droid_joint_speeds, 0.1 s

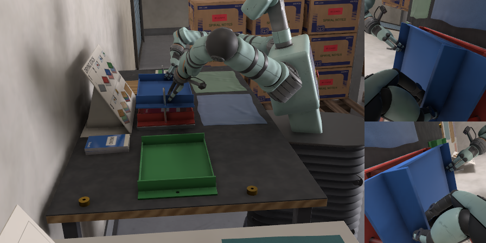R joints 83 63 -51 93 130 -71 -57, 604 -123 933, 48 17 -86, -34 94 0, 0, tips 12 32 104, 18 45 105, 2 45 105. L joints -34 138 53 126 78 -30 21, 503 153 933, 48 17 -86, -34 94 0, 0, tips 13 -33 104, 18 -45 106, 5 -45 105. Torso joints 139. Base. Camera 39 1508 1444, 27 -88 -39, -96 -28 -3

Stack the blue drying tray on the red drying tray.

[-0.04, 0.00, -0.01, 0.02, -0.03, 0.05, -0.04, 1.00, 0.000, 0.000, 0.000, 0.000, 0.000, 0.000, 0.000, 0.000, 0.000, -0.07, 0.00, 0.02, 0.03, -0.17, 0.00, 0.13, 1.00, 0.000, 0.000, 0.000, 0.000, 0.000, 0.000, 0.000, 0.000, 0.000, -0.002, 0.000, 0.000, 0.00]
